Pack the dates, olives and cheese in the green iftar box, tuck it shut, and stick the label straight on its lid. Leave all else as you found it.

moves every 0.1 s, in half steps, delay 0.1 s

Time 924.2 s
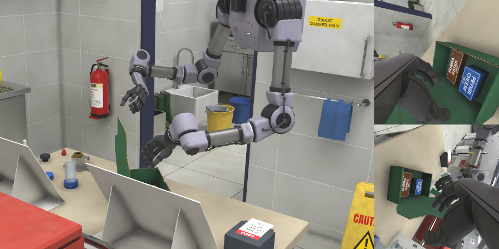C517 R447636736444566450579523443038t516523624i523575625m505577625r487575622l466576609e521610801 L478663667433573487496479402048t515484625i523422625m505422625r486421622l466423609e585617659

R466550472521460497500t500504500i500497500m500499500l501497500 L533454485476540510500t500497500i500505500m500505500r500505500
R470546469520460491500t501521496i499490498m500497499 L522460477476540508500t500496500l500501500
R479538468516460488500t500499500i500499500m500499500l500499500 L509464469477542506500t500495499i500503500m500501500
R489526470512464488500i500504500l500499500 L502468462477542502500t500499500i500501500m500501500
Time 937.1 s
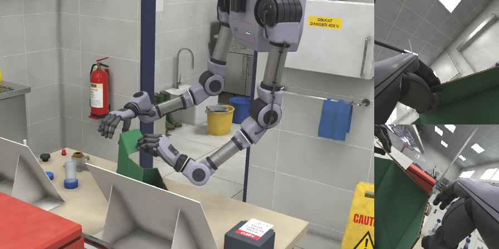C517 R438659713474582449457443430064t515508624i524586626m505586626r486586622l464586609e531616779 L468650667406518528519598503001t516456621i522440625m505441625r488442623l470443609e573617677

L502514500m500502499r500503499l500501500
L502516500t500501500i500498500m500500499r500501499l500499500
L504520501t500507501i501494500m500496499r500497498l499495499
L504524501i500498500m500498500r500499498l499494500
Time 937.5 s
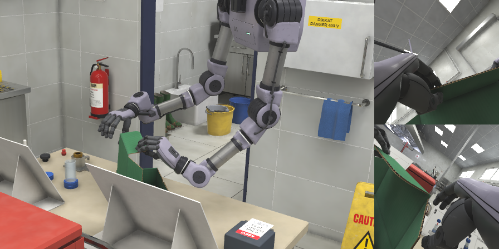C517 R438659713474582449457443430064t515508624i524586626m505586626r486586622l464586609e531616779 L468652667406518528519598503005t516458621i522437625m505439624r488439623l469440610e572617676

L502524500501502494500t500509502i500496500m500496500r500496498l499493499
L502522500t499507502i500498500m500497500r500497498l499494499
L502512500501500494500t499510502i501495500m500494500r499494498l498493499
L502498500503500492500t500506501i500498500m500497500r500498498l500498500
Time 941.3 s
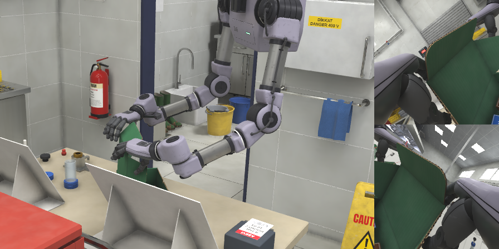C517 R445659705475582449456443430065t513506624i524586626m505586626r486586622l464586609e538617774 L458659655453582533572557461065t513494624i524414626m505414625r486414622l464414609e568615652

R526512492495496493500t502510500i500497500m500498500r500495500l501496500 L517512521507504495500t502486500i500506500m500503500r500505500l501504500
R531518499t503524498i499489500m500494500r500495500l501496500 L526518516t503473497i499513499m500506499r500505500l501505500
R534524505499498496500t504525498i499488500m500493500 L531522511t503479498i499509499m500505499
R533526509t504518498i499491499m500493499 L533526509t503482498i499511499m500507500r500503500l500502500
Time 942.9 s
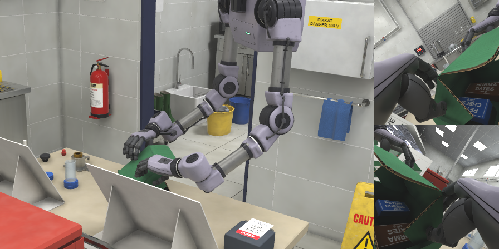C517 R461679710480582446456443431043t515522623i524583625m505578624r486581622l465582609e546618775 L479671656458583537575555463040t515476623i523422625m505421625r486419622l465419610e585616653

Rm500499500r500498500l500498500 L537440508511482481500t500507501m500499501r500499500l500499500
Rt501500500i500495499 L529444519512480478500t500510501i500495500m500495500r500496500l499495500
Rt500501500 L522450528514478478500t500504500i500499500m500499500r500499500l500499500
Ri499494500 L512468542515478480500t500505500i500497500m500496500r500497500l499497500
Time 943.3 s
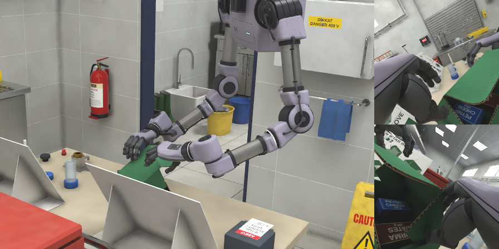C517 R461679710480582446456443431045t515521623i524584625m505578624r486580622l465580609e545618775 L486659658465586538586546477051t515485624i524419625m505418625r486417622l464415610e598614652

L501484557516478478500m500498500l500499500
Ri499493500 L491496569514476476500t500506500i500495500m500495500r500495500
L487502569514478478500t500507500i501495500m500495500r500495500l499496499
Ri499492500 L489504555511482483500t500505500m500497500r500497500l499496499
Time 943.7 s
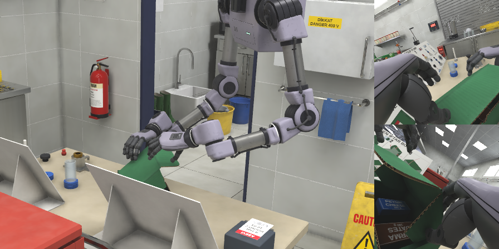C517 R461679710480582446456443431044t514521623i524583625m505578624r486580622l465580609e545618775 L486656672473587541595531498063t515491624i524414626m505413625r486412622l463413609e600615661

L492504535508488489500i500499500l500498500
Ri499492500 L497502518r500501500l500501500
Ll500502501
Ri499493499
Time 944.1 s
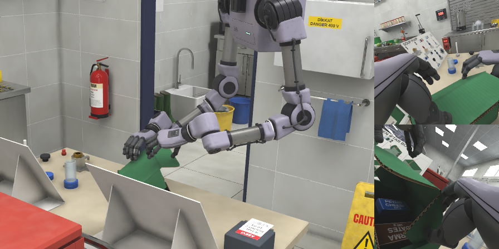C517 R461679710480582446456443431043t514521623i524581625m505578624r486580622l465580609e545618775 L485657677475587542596526504066t515493624i524413626m505412625r486412622l464413610e599615666

Ri499493499
Lm500501500r500501500
R498506502 L502502500
R492510499 L504502503502500502500i500501500l500501500
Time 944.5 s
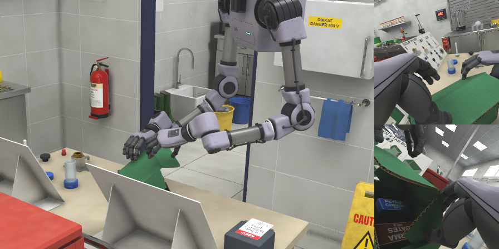C517 R461679710480582446456443431043t514521623i523580625m505578624r486580622l465580609e545618775 L485657677475587542596526504066t515494624i524413626m505413625r486413622l463412609e599615666

R486516496 L506504503501500506500
R483518493 L509506506501500508500
R483518495502500500500 L510508504501500508500
R485516496 L510508504501498508500
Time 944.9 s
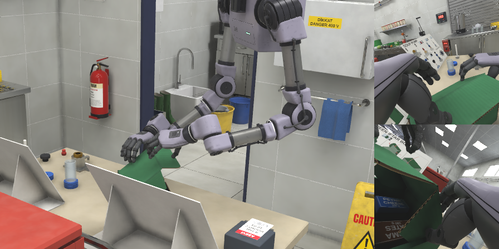C517 R458682709480582446456443431042t514521623i523578625m505578624r486580622l465580609e540617773 L486658678471585543595531504065t515494624i524414626m505413625r486413622l464413609e601615668

R490512496i500496500 L506506501499498506500
R494510497i500497500
L502502500500500502500
Ri500498500
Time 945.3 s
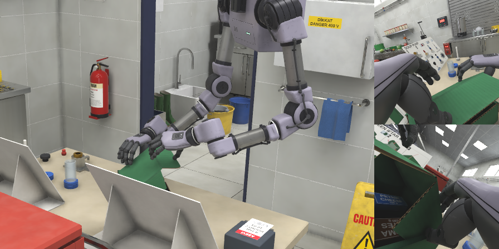C517 R456683709480582446456443431041t515523623i523578625m505578624r486580622l465580609e538617772 L487659678468585542594534505065t515494624i524414626m505413625r486413622l464413609e602615669

hold
Ri500498501
Rt500499501i500498501
L500506500
R502508498t500498501i500498500 L500514500
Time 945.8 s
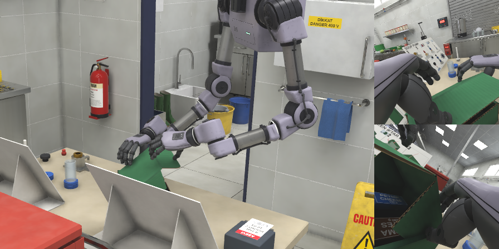C517 R456683709480582446456443430040t515523623i523579626m505578624r486580622l465580609e538617772 L487659678467584543594534505065t515494624i524414626m505413625r486413622l464413609e602615670

R500510498 L500524500
R500510498 L498532498
Rt499495500 L494538497t500499500
Rt498494501i500498499 L490538496t500498500i500501500m500501500r500501500l500501500
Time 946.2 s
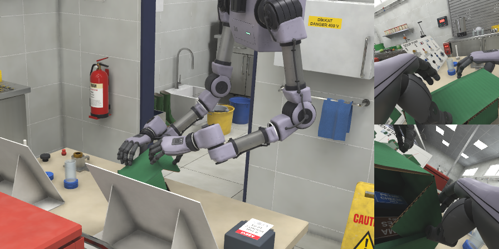C517 R456684709480582446456444430038t516526623i523580626m505578624r486580622l465580609e537617772 L486666678467584543594534505066t516494624i524414626m505413625r486413622l464413609e600615671

Rt498493501 L486538496498500502500t500494500i500502500
L486536496497500504500t500489500i500505500m500503500r500503500l501503500
R500508498t498492502 L486528498499500508500t500480499i499509500m500505500r500503500
Rt497491502i500499500 L488522498500500512500t500477497i499511499m500507499r500504500l501503500
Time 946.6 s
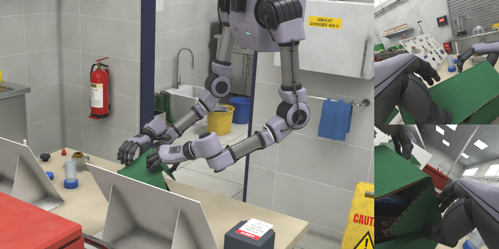C517 R456684709480582447455444430038t516526623i523579625m505578624r486580622l465580609e537617772 L484672677466584543593536504055t516488624i524419626m505416625r486415622l464416610e595616673

L492516499499500518500t500482497l501505500
Rt497489502i500501500 L494514499499500522500t499491499i500506500m500506500
Rt497488502 L496512499498500524500t499500500i500502500m500503500l501506500
Rt497487502i500501500 L496512499498500524500i500501500
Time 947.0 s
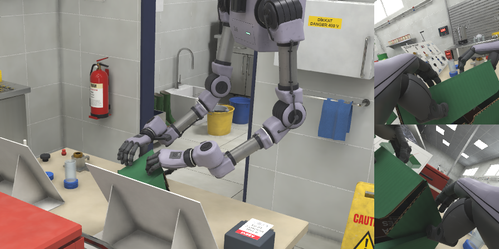C517 R456684709480582447456444430037t515526623i523579625m505578624r486580622l465580609e537617772 L483675677454578543587549504040t516479624i523425625m505422625r486418622l465422610e593617676

Rt497486501i500499500 L496510499496498524500t500499500i500499500m500499500l500499500
Rt497486501 L494508499496498524500i500498500m500497500r500499500l499496500
Rt497485501 L494506499497498520500m500498500r500501500l499497500
Rt497485502 L496504499500498514500m500500499l500499500
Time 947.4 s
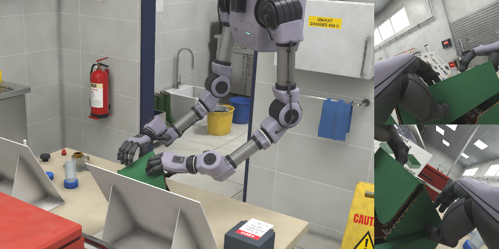C517 R456684709480582446456444430039t515525623i523578625m505578624r486580622l465580609e537617772 L482676677442570541578563504043t517480624i523423625m505420625r486418622l465421610e590617679

Rt497485502 Lm500502500r500502500l500502500
Rt497484502 L496500499499500504500m500502500r500502500
Lr500503500
Rt497484502 Lt498498499
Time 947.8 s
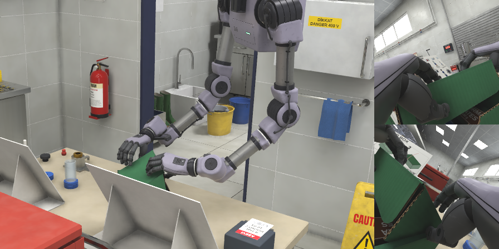C517 R456684709480582446456444430039t515524623i523578625m505578624r486580622l465580609e537617772 L481676677440569541576564504042t517480624i523423625m505422624r486420622l466422610e589617679

hold
Rt497484501 L498500500t498497499i500501500m500501500r500501500l500501500
Rt497483501 L500504500499500504500t498496500
L502508502499500506500t497502501m500500501r500502500
L506514503501502508500t498500501r500505500l501503500
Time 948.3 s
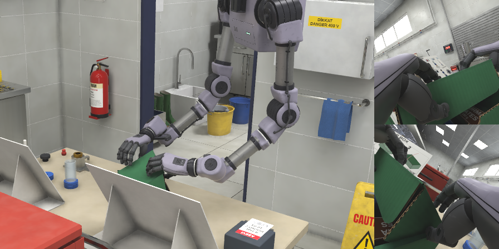C517 R456684709480582446456444430039t515524623i523578625m505578624r486580622l465580609e537617772 L481677677439568541575566504041t517478623i523423625m505422625r486422622l466423610e589617679

Rt496483501 L506520503t499498500i500502500m500501500r500504500
L508516503500500498500t500497499i500501500m500501499r500501500l500501500
L507510505500500490500t501498499i500499500m500500499r500498500l499498500
Rt496483501 L507506505501502480500m500499500l499497500
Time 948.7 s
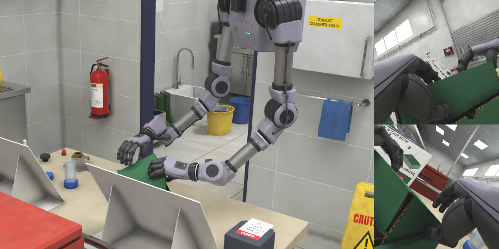C517 R456683709480582446456444430040t515523623i523578625m505578624r486580622l465580609e537617772 L483680678438567541575567503044t516482624i523424625m505422625r486422622l466425610e588617679

L508502503503502470500
L510498504503502466500t500497500i500499500r500501500l500499500
L510498504503500468500t500498500i500498500m500499500r500499500l500498500
L512502502502498472500t499505500i501494500m500495500r500496500l499495500
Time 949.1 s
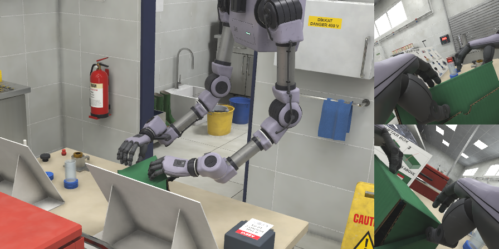C517 R456683709480582446456444430040t515523623i523578625m505578624r486580622l465580609e537617772 L484680678453577542586551503044t517480623i523422625m505420625r486419622l465422610e592617677

L514506504502498476500t499503500i500499500m500499500r500501500l500498500
L515510506501500480500t499506500i500497500m500497499r500500499l499497500
L515514508501500482500t499508501i501495500m500494500r500499499l499494500
L517520509503500484500t499509501i501494500m500493500r500498499
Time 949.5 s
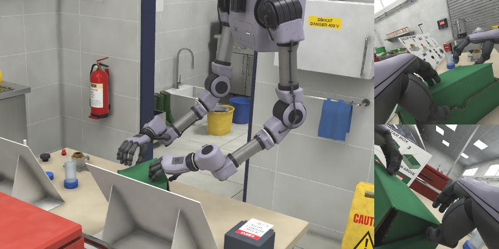C517 R456683709480582446456444430040t515523623i523578625m505578624r486580622l465580609e537617772 L487681679466584542593536504054t516486624i524418625m505415625r486412622l464417610e595616676

R504508503 L513522506502500488500m500497500
R503502505 L511526506m500501500
R501494508 L509526506r500505501
R497478518 L509524506r501506501
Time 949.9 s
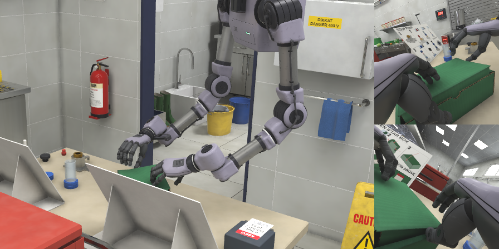C517 R456682709480582446456444430044t514519624i523578625m505578624r486580622l465580609e538617773 L490686680471586543595530504066t515493625i524413625m505412625r485408621l463412610e594617675

R496464528t497488501 L506516503r501507501
R490450535500498502500t501501500 L502506500
R487442543501498506500t503507500m500501500 L500494500r500505501
R487432555502496512500t503507500m500501501 L504482501r500505500
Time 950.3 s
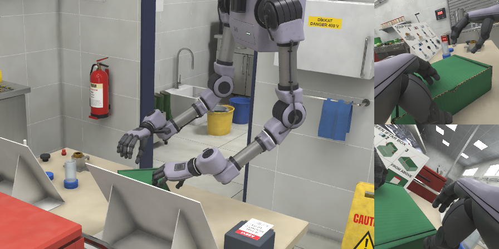C517 R454673716479582447457444430052t513511624i523578625m505578624r486580622l465580609e541618780 L490688680471586543595530504066t515493625i524413625m505412625r486413622l463412610e594617676

R493426560503494519500 L508468501t500499500i500502500m500502500l500501500
R497418560506490525500t501501500i500500501 L521460495502504500500t500495500i499506500m500505500r500503500l501504500
R503410559507486532500 L536458488501506504500t500492500i499507500m500508500r500505500l501507500
R510408552507482532500 L559472475503510509500t500490500i499508500m500510500r501508500l502509500
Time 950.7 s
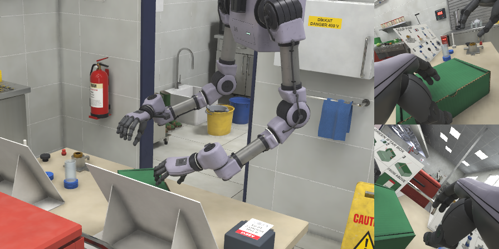C517 R453659727470581449469441425049t515515624i523579626m505579625r486580622l465580609e546617793 L493681680472585544595530503059t515491625i524417625m505415625r486417622l464416610e601615674

R513408549509480532500 L574488465504512513500t500489500i499509500m500511500r501509500l502509500
R511416546511480530500 L582502454505508517500t500501500i500501500m500500501r500505500l501505500
R505420547513480530500 L585508447505504521500t500490498i500506499m500502499r500505500l501505500
R500424549518478529500 L590512445504496523500t499500500i500501500m500502500r500502500l500499500
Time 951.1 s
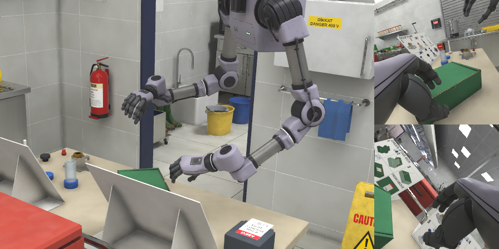C517 R455638739458576451496444417049t515515624i523579626m505579625r486580622l465580609e547612810 L511679670465580548591541498043t515482624i523425625m505423625r487426622l466426610e612611667

R499430544520478525500 L585514447502490525500t500497500i500504500m500505500r500503500l500502500
R502432541520478525500 L587514449498480524500t500499501i500503501m500504501l500502500
R509434536520478525500 L587514449496474524500t501489498i500505499m500502499
R514440528519478523500 L582514452495468521500t502475493i499512497m500506498
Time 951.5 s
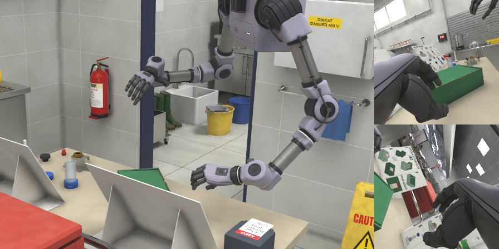C517 R455625746452575454515456411049t515515624i523579626m505579625r486580622l465580609e541603826 L525680661449573545584554506034t515478624i523429625m505428625r487429622l467428610e622607667

R515446523517480519500 L574512457493466519500t500498500i500502500m500501500
R512458514512484514500 L567510462490464515500t499509502i500496501
R509476507509488509500 L560510467488464512500
R506490503 L558510469488462510500
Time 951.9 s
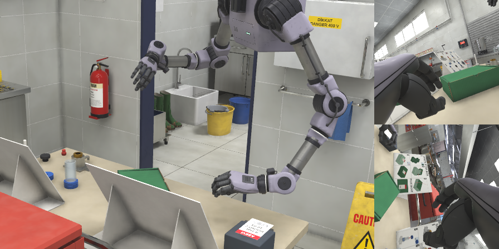C517 R458615751449574456532469410049t515515624i523579626m505579625r486580622l465580609e537596835 L540682651431568527573565521027t515473624i522431625m505430625r487429622l467428610e627603671

L555512470489462508500
R500500500 L551510474487462506500t500501500
L545508473485462504500
L544508477488460502500
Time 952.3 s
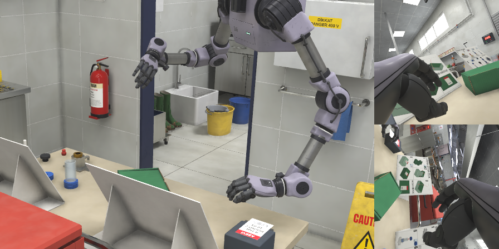C517 R458614751449574456534471411049t515515624i523579626m505579625r486580622l465580609e537595836 L551683643423564499560572534031t515476624i523430625m505430625r487429622l467428610e629602676

L544508477488462502500
L546508479486460500500
L544508479485462496500
L544508479487462494500
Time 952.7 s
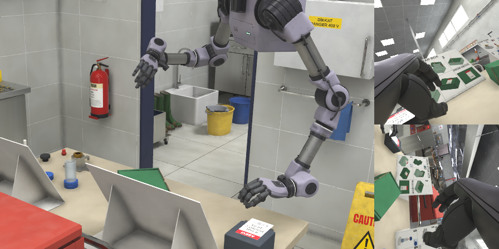C517 R458615751449574456534471411049t515515624i523579626m505579625r486580622l465580609e537595835 L559684638426562476550576541032t515476624i523430625m505430625r487429622l467428610e630601682

L540506476486462496500
L536504475486462496500
L536506477487462492500
L537508482489464490500
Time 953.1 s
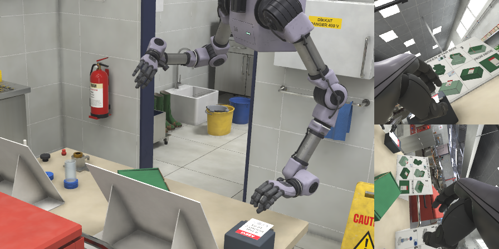C517 R458615751449574456534471411049t515515624i523579626m505579625r486580622l465580609e537595835 L568685632437561452541578546032t515476624i523430625m505430625r487429622l467428610e629601685

L537508486491468491500
L528506492493474493500
L519504495497482493500
L509504497
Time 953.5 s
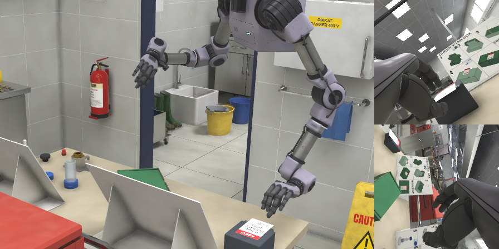C517 R458615751449574456534471411049t515515624i523579626m505579625r486580622l465580609e537595835 L576687629454561436535579550032t515476624i523430625m505430625r487429622l467428610e628601687

hold
hold
hold
L495502493
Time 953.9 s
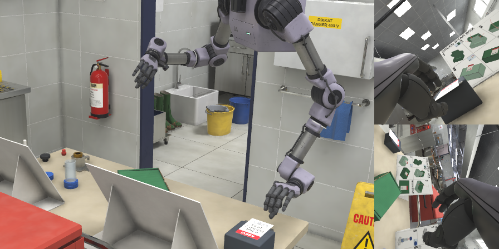C517 R458615751449574456534471411049t515515624i523579626m505579625r486580622l465580609e537595835 L576687628455562436535579551032t515476624i523430625m505430625r487429622l467428610e628601687

L490506484
L482510473498500500500
L477514464498498500500t500499500m500501500r500502500l500501500
L474512461m500501500l501502500
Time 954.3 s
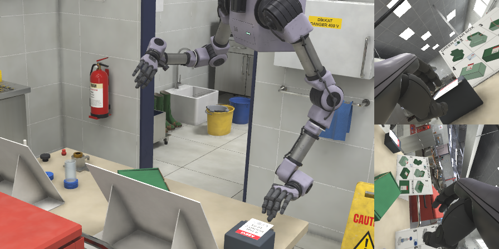C517 R458615751449574456534471411049t515515624i523579626m505579625r486580622l465580609e537595835 L573689623455561435535579550031t515476624i523430625m505430625r487430622l467429610e625604684

L475508464t501494499i500502500r500505500l501505500
L479502468t500498500m500502500r500503500l500502500
L484500475t500497500i500504500m500505500r500505500l501504499
L490500484t500498501i500504500r500505500l501506499
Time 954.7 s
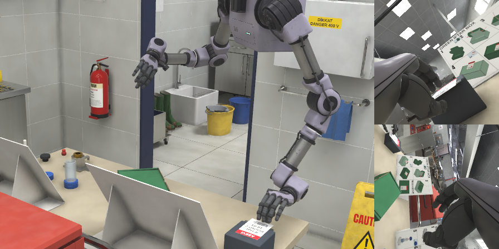C517 R458615751449574456534471411049t515515624i523579626m505579625r486580622l465580609e537595835 L568690617455561435535579550025t515473624i522432625m505433625r488434622l468433610e623606679

L495500493i500504500m500505500r500505500
Lt500497500i500504500m500505500r500505500l501504500
L500500500t500495500i500504500m500505500r500505500l501504500
Li500504500m500505500r500505500
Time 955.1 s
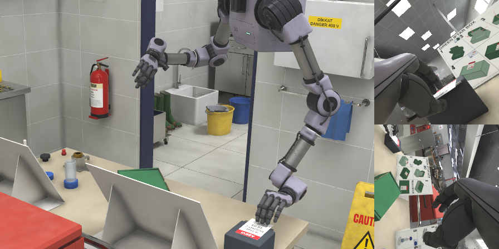C517 R458615751449574456534471411049t515515624i523579626m505579625r486580622l465580609e537595835 L568690616455561435535579550016t515469624i522437625m505439625r488441622l469439609e623606679

Lt500496500i500504500m500505500r500506500l501504500
Lt500495500i500504500m500505500r500506500l501504500
Lt500495500i500504500m500505500r500505500l501504500
Lt500495500i500504500m500505500l501504500
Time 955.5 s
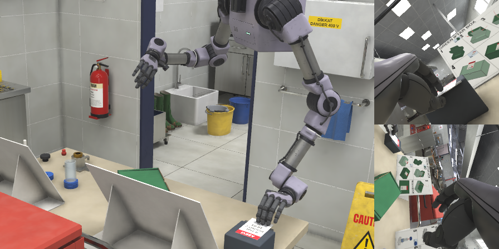C517 R458615751449574456534471411049t515515624i523579626m505579625r486580622l465580609e537595835 L568690616455561435535579550006t515464625i521442625m505444626r489448622l470444609e623606679

L500500500t500500499i500504500m500500499l501504500
Lt500500499i500504500m500500499
Li500505500
Lt500493498i500501499m500502499r500502499l500502500
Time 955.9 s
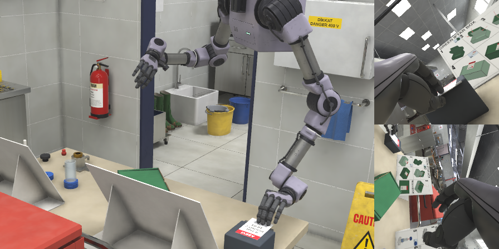C517 R458615751449574456534471411049t515515624i523579626m505579625r486580622l465580609e537595835 L568690616455561435535579550005t515465624i521446626m505445625r489449622l471448609e623606679

Lt501486496i500503498m500504499r500502499
L500500500t502480493i500506496m500505498r500503499
L500496500t502482494i499508497m500506498r500504498
L500492500502500500500t502486495m500507497r500505498
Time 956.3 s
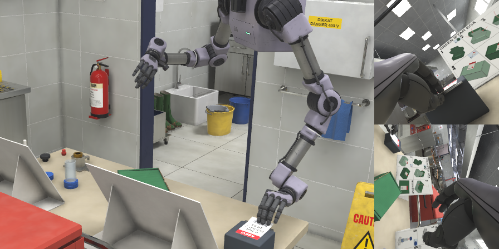C517 R458615751449574456534471411049t515515624i523579626m505579625r486580622l465580609e537595835 L568689616456561435535579550000t515459623i521446625m505445625r489448622l471449609e623605679

L502482502t502488496m500507497r500506497
L505470505i499508497
L508456511r500504498
L508444513i499508497r500500501
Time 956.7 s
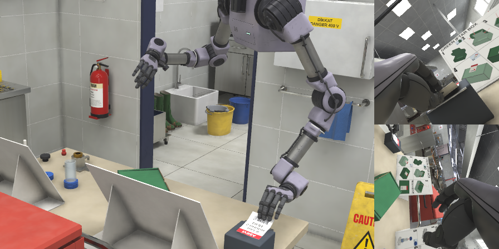C517 R458615751449574456534471411049t515515624i523579626m505579625r486580622l465580609e537595835 L569683617456562435535579551000t515458623i521447625m505448625r489453620l471450609e630601680

L510434516
L513426518
L515426521r500502499
L513428520
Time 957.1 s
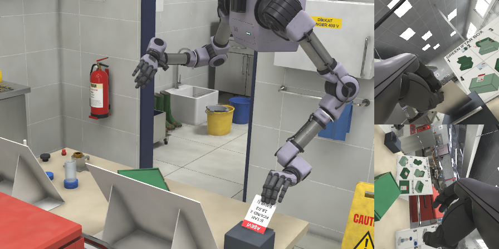C517 R458615751449574456534471411049t515515624i523579626m505579625r486580622l465580609e537595835 L572667621456562435535578551000t515458623i521447625m505448625r489452621l471450609e641591684

L510444516
L507462509
L503482505
hold
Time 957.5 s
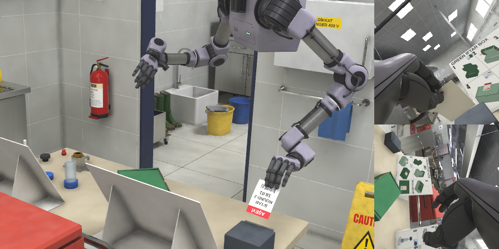C517 R458615751449574456534471411049t515515624i523579626m505579625r486580622l465580609e537595835 L573660623456562435535579551000t515458623i521447625m505448625r489453620l471450609e646584687

hold
L500500500
B500500499
B501496493
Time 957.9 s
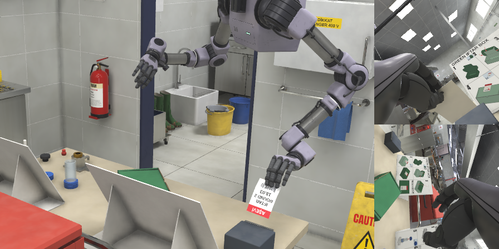C517 R458615751449574456534471410049t515515624i523579626m505579625r486580622l465580609e537595835 L573660623455562435535579551000t515458623i521447625m505448625r489453620l471450609e646584687

B502489480
B504480465
B506472452
B508464441
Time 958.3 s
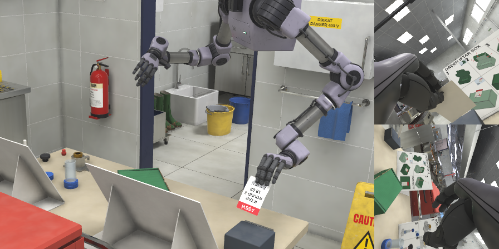C517 R457615771444574462523470407049t515515624i523579626m505579625r486580622l465580609e543595845 L557660632448561440540579546000t515458623i521447625m505448625r489453620l471450609e639584687

Lt501490496i499509496m500505497 B509459432
B509456426
B508454422
B508455424
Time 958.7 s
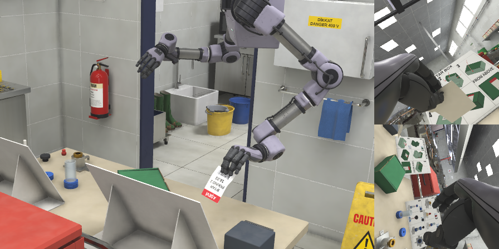C517 R461614812438574475503470405049t515515624i523579626m505579625r486580622l465580609e560595865 L529660654437561453549579537000t515458623i521448625m505448624r489453620l471450609e622584691

B508456425
B508461433
B507466442
B506473453
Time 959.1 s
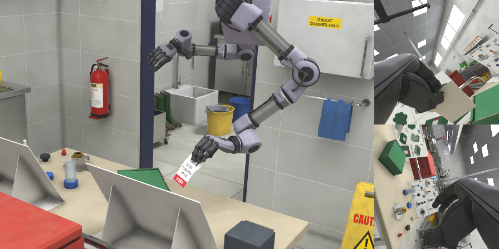C517 R472614846434574487486471406049t515515624i523579626m505579625r486580622l465580609e580595880 L509660679429562465555579527000t515458623i521448625m505448624r489453620l471450609e606584698

B504480466
B503488480
hold
hold
